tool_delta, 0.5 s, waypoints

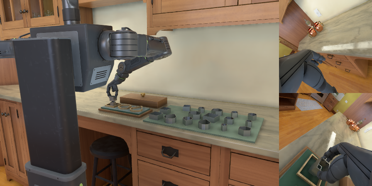R -170 321 1349, 1 100 0, -83 1 55, 27, tips 13 20 104, 20 60 105, 6 60 105, -9 36 47, -18 35 43. L -648 203 1336, 0 100 0, 33 0 -94, 81, tips 13 10 103, 18 -89 104, 3 -90 105, -11 -90 102, -24 -88 86. Base. Camera 403, -1 22 98, 100 3 0

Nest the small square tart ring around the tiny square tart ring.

R501503505499499500485t502522493i499488497m500490497r500500500l500500500 L500500500500500500500 B500500500
